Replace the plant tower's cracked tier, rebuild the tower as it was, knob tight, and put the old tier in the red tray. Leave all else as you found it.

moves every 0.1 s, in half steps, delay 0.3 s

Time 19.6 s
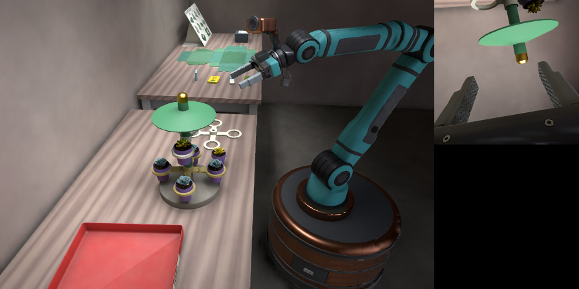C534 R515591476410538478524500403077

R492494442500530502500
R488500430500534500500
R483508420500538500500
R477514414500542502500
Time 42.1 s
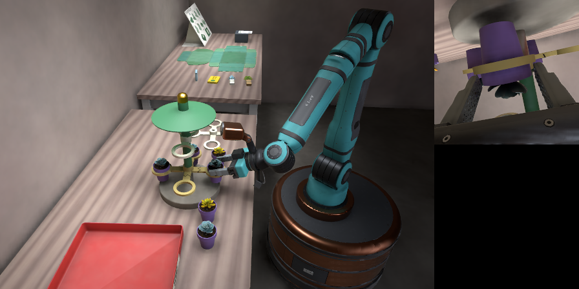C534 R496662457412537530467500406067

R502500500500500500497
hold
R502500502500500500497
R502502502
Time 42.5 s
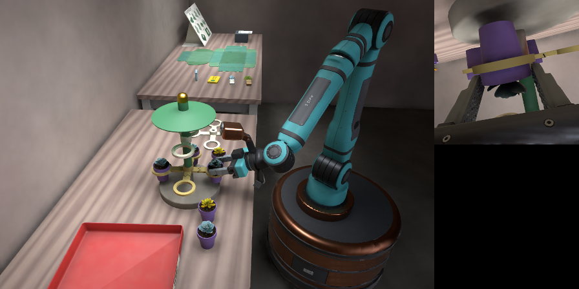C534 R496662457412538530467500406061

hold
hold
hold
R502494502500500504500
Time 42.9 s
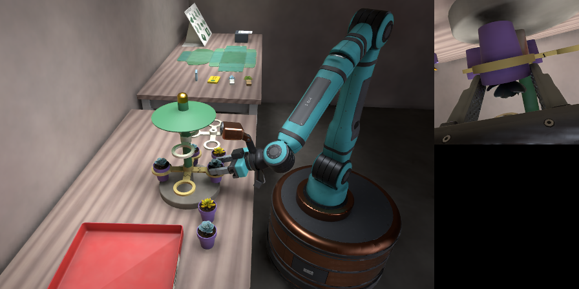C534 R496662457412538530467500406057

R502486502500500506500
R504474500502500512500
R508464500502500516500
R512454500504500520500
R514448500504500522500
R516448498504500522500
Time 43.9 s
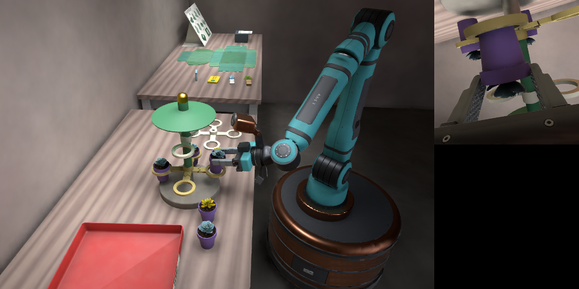C534 R499650457407521531468497405057

R534488480498502494500
R534492464496504488500
R534498448496504482500
R528514438496502478500
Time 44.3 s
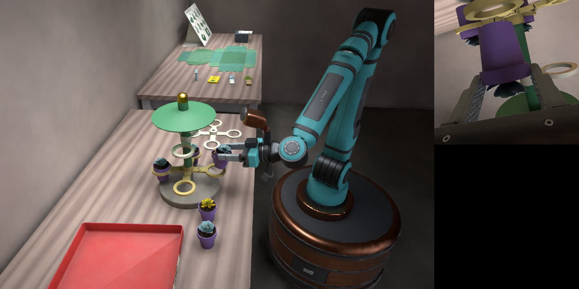C534 R504645455407519532467497406057

R520534436496500478500
R510560446498496482500
R506582458498496486500
R504600474
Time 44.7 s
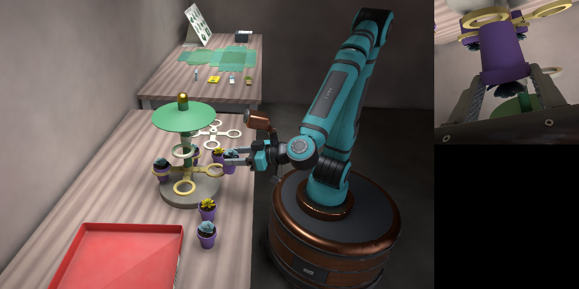C534 R509645446410529533465498406057

R504606486498498494500
R502592496
R502570500
R502546502
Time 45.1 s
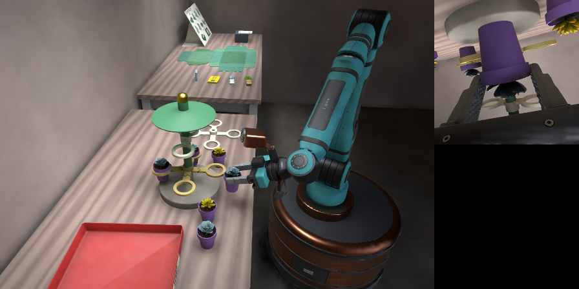C534 R510659439412536531467499406057

R502526502
R500512502
hold
hold
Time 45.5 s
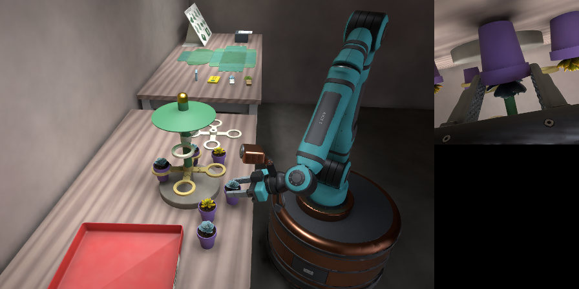C534 R510671439412537530467500406057

hold
R502502502500500500514
hold
hold
R502500500
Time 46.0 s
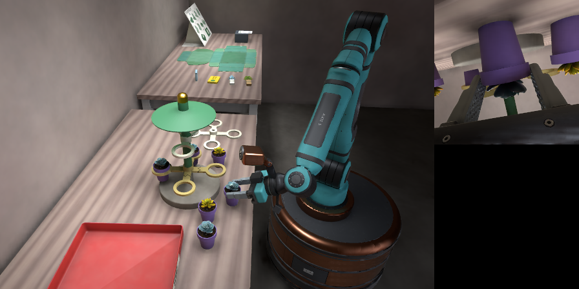C534 R510672439412538530467500406057

R504498500
R518494496
R534486490
R560476480
R578464479500500498500
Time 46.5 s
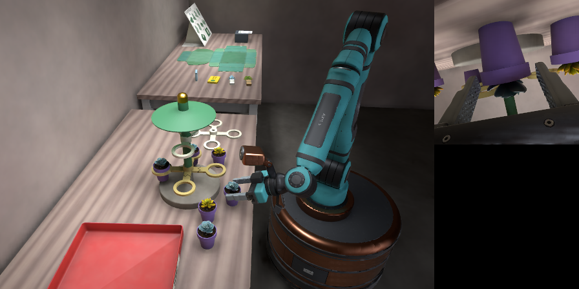C534 R510672439412538530467500406071

R578454493498502492500
R562442514494506484506
R536432548490510474500
R516422572486514466500
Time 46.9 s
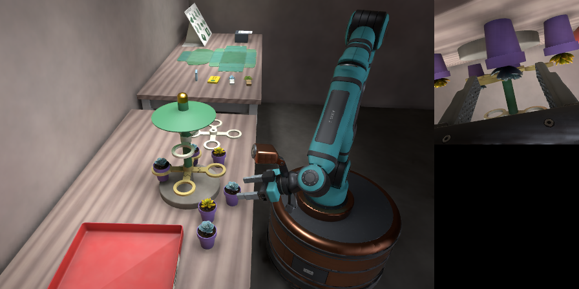C534 R521668435413538530467500406071

R497418592484516462500
R487418598482518460500
R479422600480518460500
R473426600480518460500
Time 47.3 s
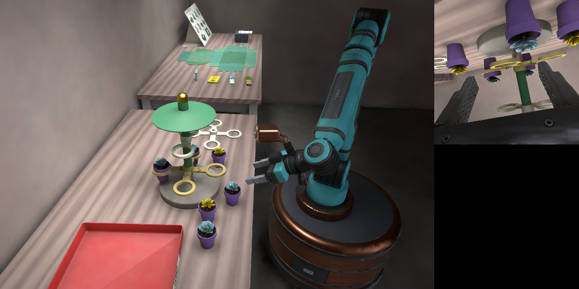C534 R526656444422553533461500408077

R467430600478516462500
R461436598478516462500
R455440596478518464500
R447448592478518466500
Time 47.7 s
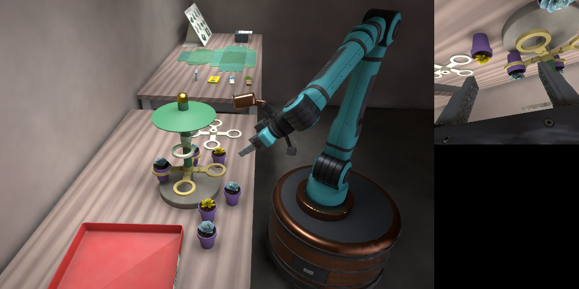C534 R523642461441574532452500412077

R439454590478518468500
R433460588478520468500
R423466588476520468500
R413474585476520468500
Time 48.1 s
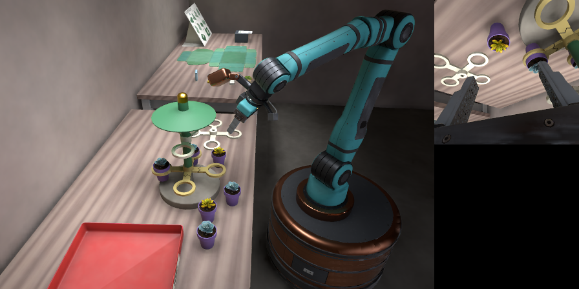C534 R515632477462589525444500417077

R405484577474520468500
R404492565472520468500
R406502545470520470500
R408508527470522472500
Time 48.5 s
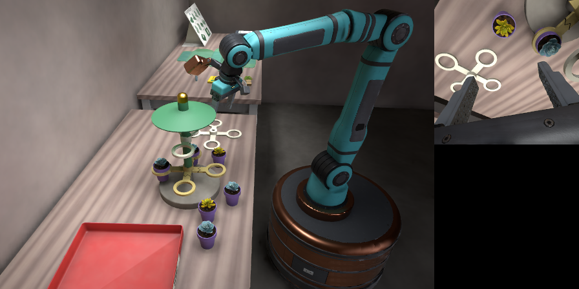C534 R501626492483598514434500425077

R412518507470522472500
R414524489470522472500
R416534471468522474500
R418538457466522476500
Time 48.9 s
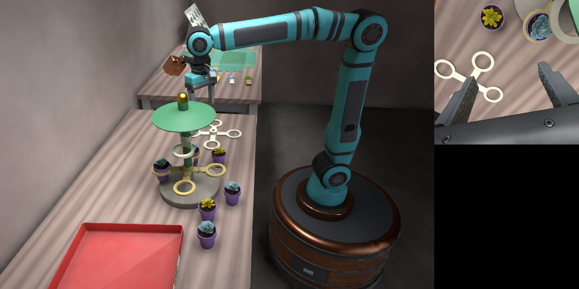C534 R484625500502600496425499434077

R420546441464522478500
R422550431464522478500
R425556422464522480500
R425556418462522480500
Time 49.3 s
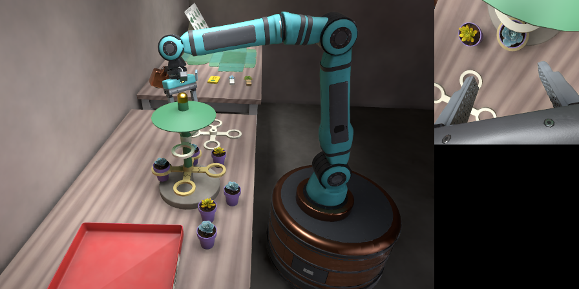C534 R470631495516596476417500444077

R429560414462522482500
R433562414464520484500
R450556426472516488500
R472546442482512494500
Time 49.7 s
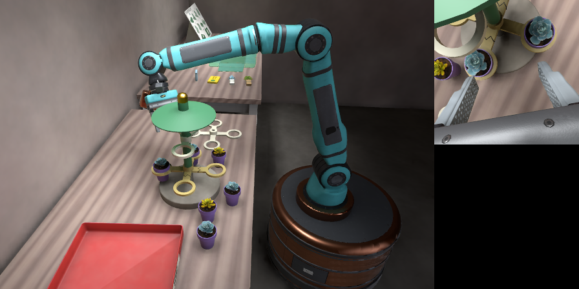C534 R456640481523585453410500456077

R490528466490506498500
R500514482
R500506496
hold
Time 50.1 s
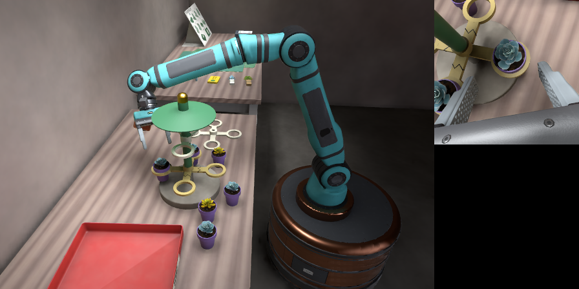C534 R447650469524575439407500464077

hold
hold
hold
R502500498
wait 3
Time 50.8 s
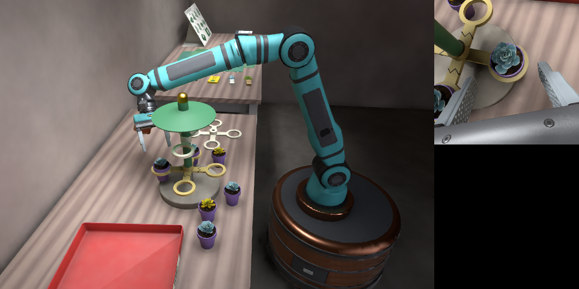C534 R447651468524574438407500464077

R508514488
R512528476
R518546458500500498500
R520556450
R520554454
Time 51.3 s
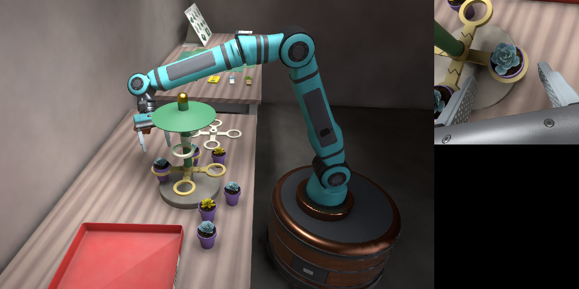C534 R447651468524574438407500464077

R516542466
R510522484
hold
R502502498
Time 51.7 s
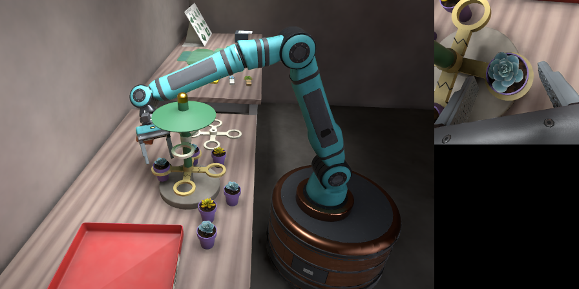C534 R450660460525574438407501464077

R502500500500500502497
R502500500500500502496
R502500500
R502500500500500500497
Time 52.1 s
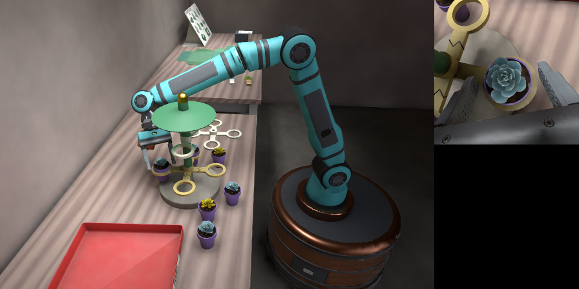C534 R451662458525574438407501464077

hold
R502502500500500500497
hold
R502502500500500500497
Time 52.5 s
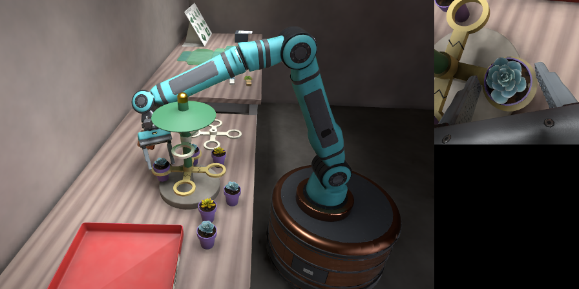C534 R451662458524574438407500464070

R502500500
R502500500500500500497
hold
R502500500500500500497
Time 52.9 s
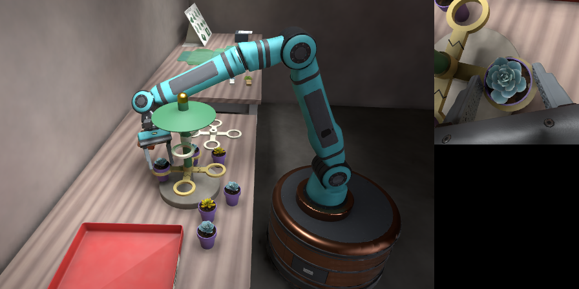C534 R451663458524574438407500464064

hold
R502500500500500500497
hold
hold
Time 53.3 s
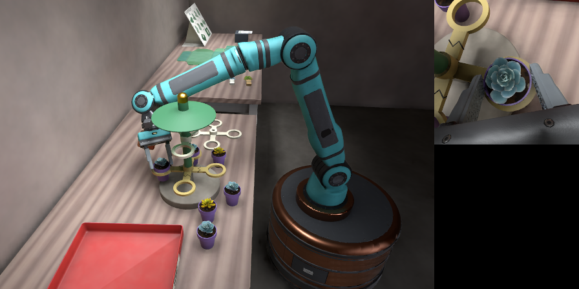C534 R451662458524574438407500464058

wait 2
R502494500498500498500
R502486500498500494500
R498474500496500490500
R496466502494500486500
R492456504492500482500
R490450506490500480500
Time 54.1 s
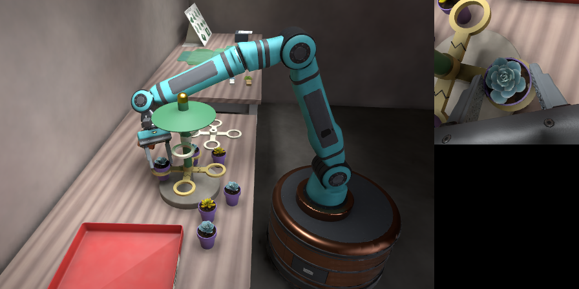C534 R451661458526573437407502464057

R488448506490500480500
R486450508492500482500
R480458510494500488500
R474468514
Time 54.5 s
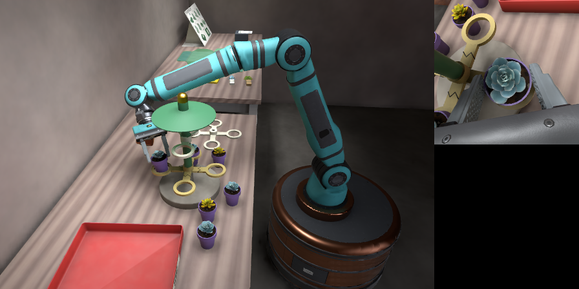C534 R450653458533567434407510464057

R470476520500500502500
R470482528504502508500
R470492546508504514500
R470510562510504520500
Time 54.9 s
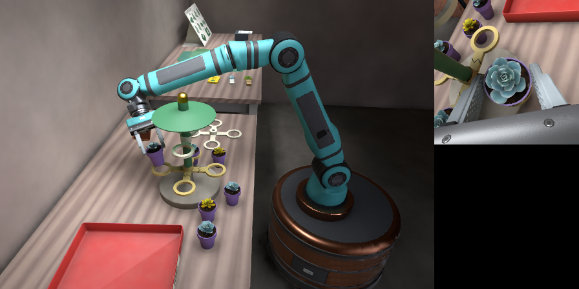C534 R446646460537563432408515464057

R470544570510502524500
R474576564510498524500
R482606546508496518500
R490618528504496512500
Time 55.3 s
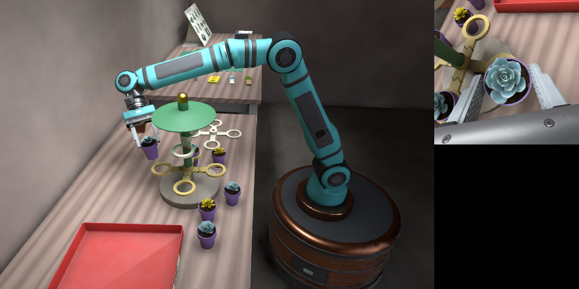C534 R440646469530569434406509466057

R496606510502498506500
R500584504
R502554500
R504532500
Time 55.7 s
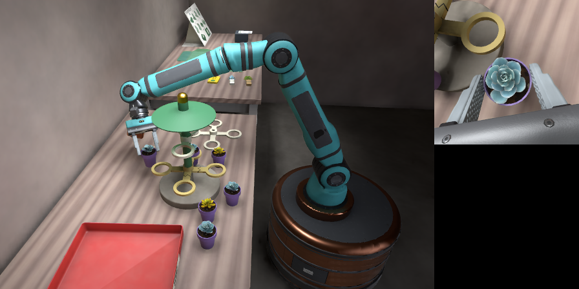C534 R436663476524574437407500464057

hold
hold
hold
R500502500500500500514
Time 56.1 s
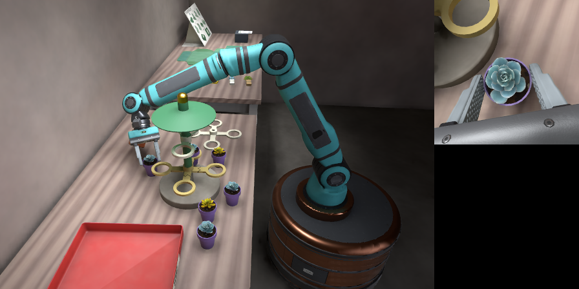C534 R436673477524574437407500464057

hold
hold
hold
R500492504
R498482514
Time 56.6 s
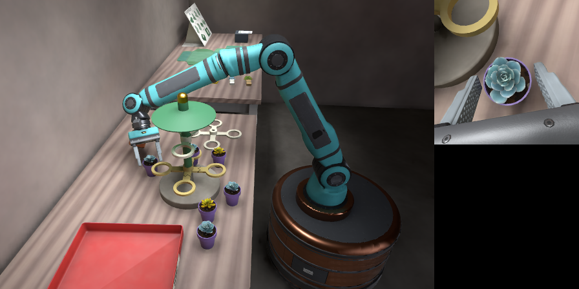C534 R436673477524574437407500464071

R492464528
R486448544
R488438552500502500500
R500438552500504500500
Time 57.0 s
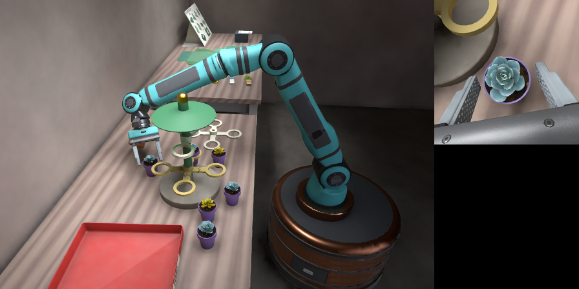C534 R436672478524574437407500464071

R532444540500508500506
R566450528500514500500
R596460519500522500500
R614466513500528500500
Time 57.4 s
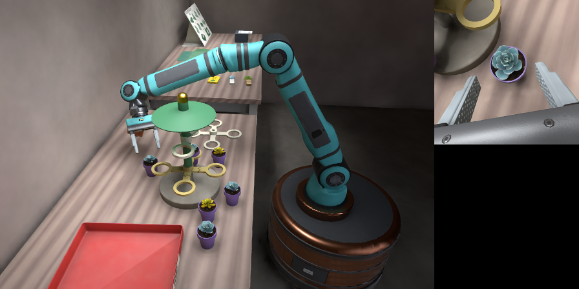C534 R434663486523574437406500465071

R620474511502534500500
R620478507502538500500
R616482505502538500500
R610484505500534500500
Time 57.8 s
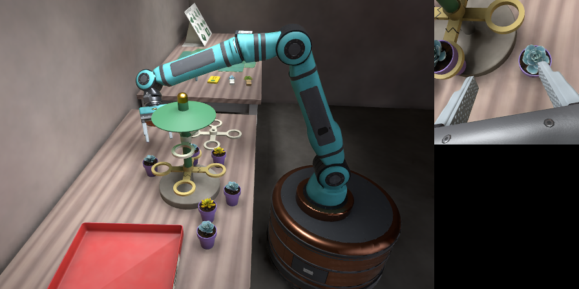C534 R448655490516574435403500476077

R592488503500526500500
R566498498500518500500
R538504494500510500500
R518506494
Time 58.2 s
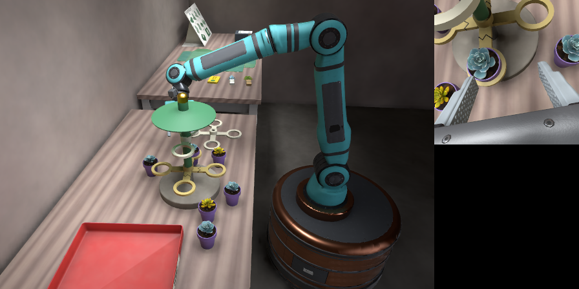C534 R468651491501574433400500499077

hold
hold
hold
R500512490
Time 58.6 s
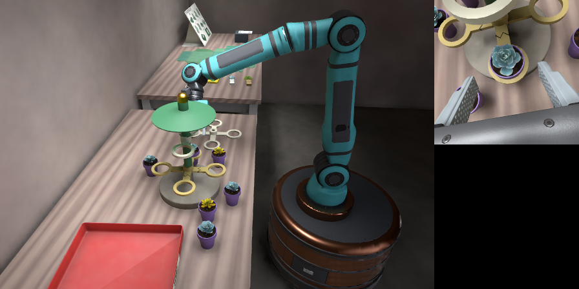C534 R476651490495574433400500508077

R498526478
R498546460
R498558448502500500500
R500554452
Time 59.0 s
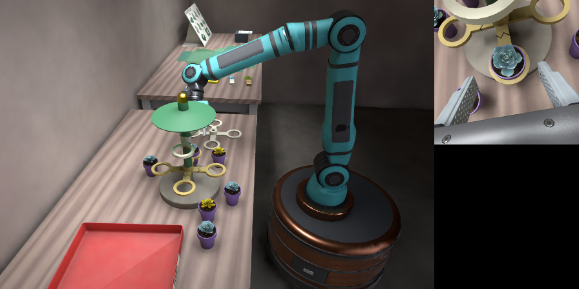C534 R477652489495574433400500507077

R500540464
R502520482
R502508492
R500502498
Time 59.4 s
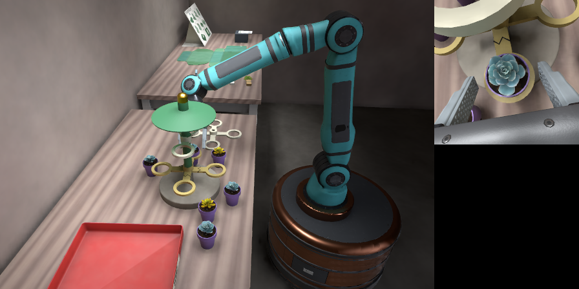C534 R476661482496575434400500507077

R500500500500500502497
R502502500500500500496
R502500500
R502500500500500500497
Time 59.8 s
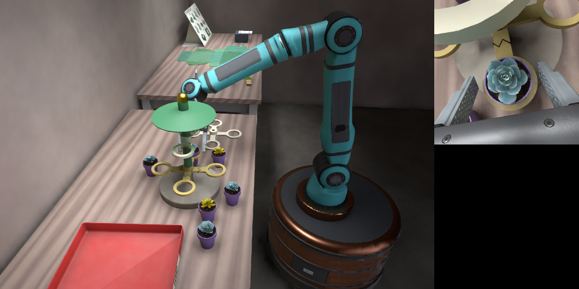C534 R476662480495575434400500507077

hold
R502500500500500500497
hold
R502502500500500500497
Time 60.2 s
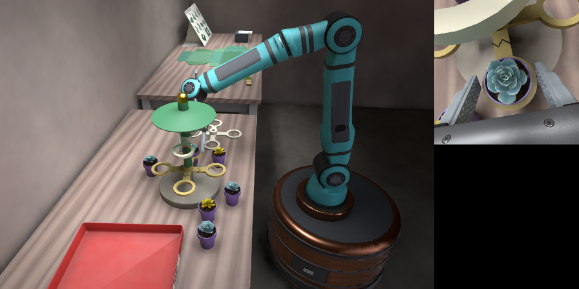C534 R476662480495575434400500507070

hold
R502502500500500502497
hold
R502500500500500500497
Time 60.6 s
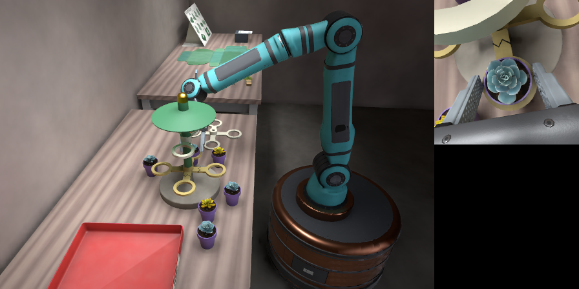C534 R476662480495575434400500507064

hold
R502500500500500500497
hold
hold
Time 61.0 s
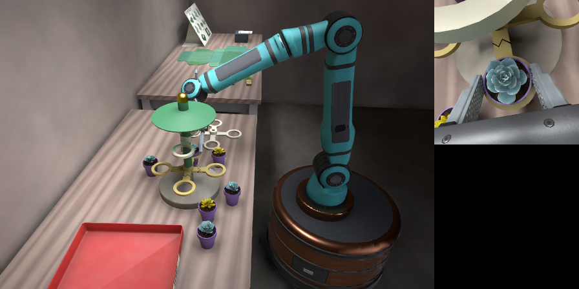C534 R476662480495575434400500507058

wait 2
R502494500496500500500
R502486500494500500500
R502474504488500500500
R502464506484500502500
R502454510480500502500
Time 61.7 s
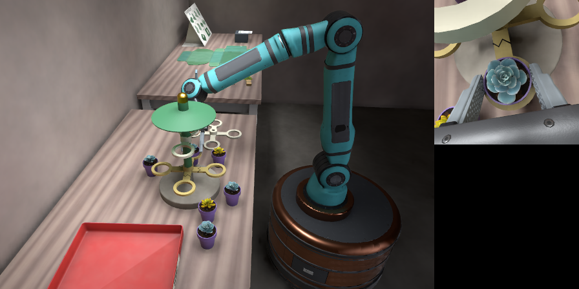C534 R476662480495574433400500507057

R502450512478500502500
R504448514478500502500
R504452518482500502500
R504460524488500500500
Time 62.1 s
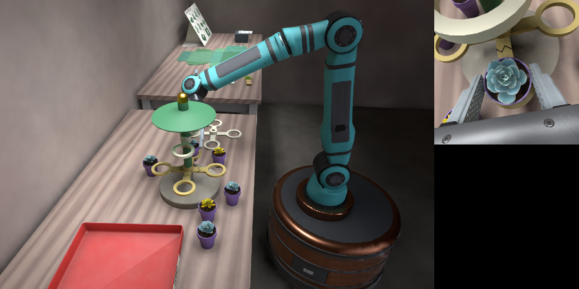C534 R476657481495568427400500507057

R502470532494500500500
R498482536
R490490542502500500500
R470504556504500500500
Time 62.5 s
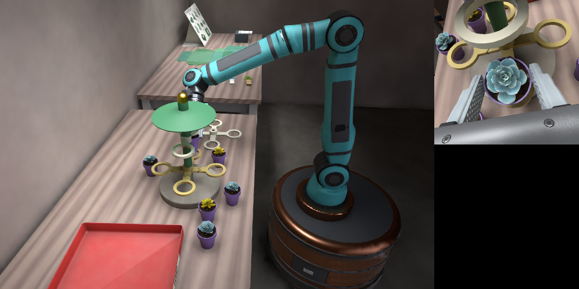C534 R476648484494560420400500507057

R450516566508500500500
R432532564510500500500
R426546546514500500500
R426560510516500500500
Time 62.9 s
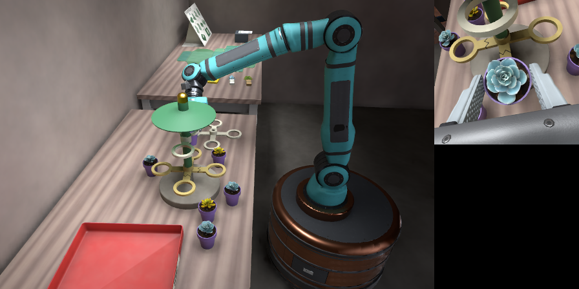C534 R474646491494560420400500507057

R430570480520500500500
R444582458520500498500
R460586454520500498500
R478578466
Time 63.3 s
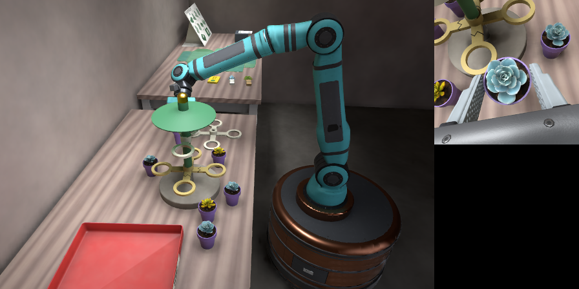C534 R462653500495566425400500507057

R492564482
R498542494502500502500
R502526500
R502512500
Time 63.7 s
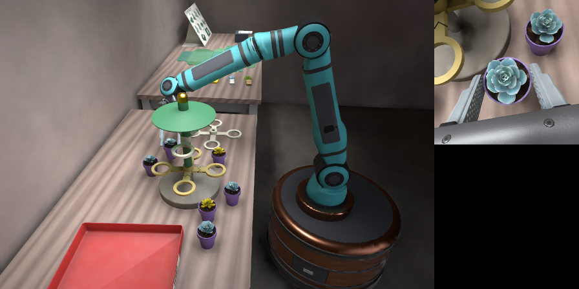C534 R453667493496574433400501507057

hold
R502502500
hold
hold
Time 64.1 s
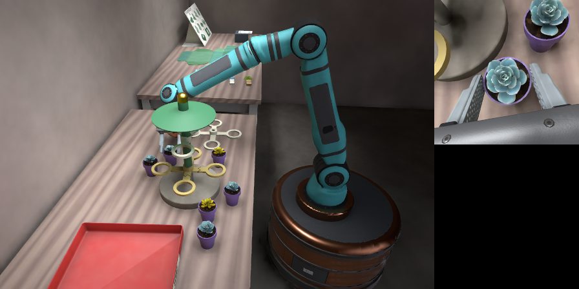C534 R453673493495574433400500507057

R502500500500500500514
hold
hold
hold
R502494504
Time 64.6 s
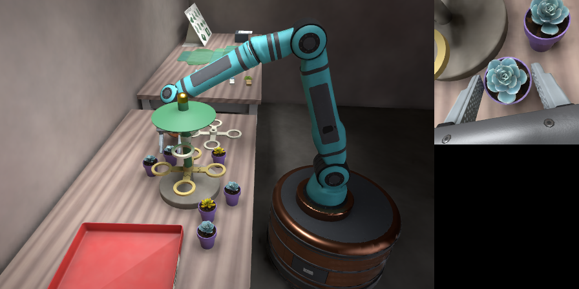C534 R453673493495574433400500507071

R502482516
R504462534
R506442552
R510422558504502500500
R518408550508506500500
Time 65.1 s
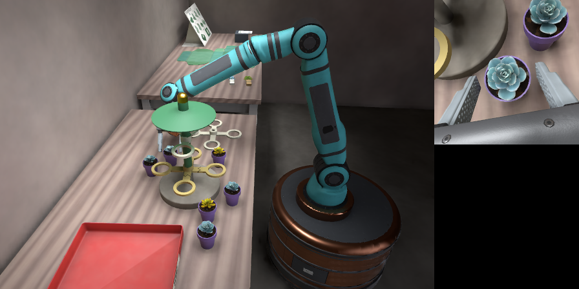C534 R453671494495574433400500507071

R528398524516510498497
R540394496524514498500
R552396474530514496497
R564398464532516496500
